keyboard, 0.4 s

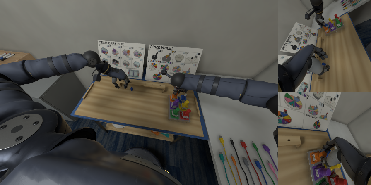R 259 508 390, 0 100 0, 78 0 63, 14, tips 15 31 124, 24 60 125, 6 61 125, -10 43 56, -22 42 51. L -109 437 382, 0 100 0, -98 0 -21, 25, tips 15 -27 124, 24 -67 126, 6 -67 125, -10 -40 66, -21 -39 60. Base. Head 23 53. Camera 629, 0 79 61, 100 0 0

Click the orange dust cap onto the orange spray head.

R> f12 e7 x14
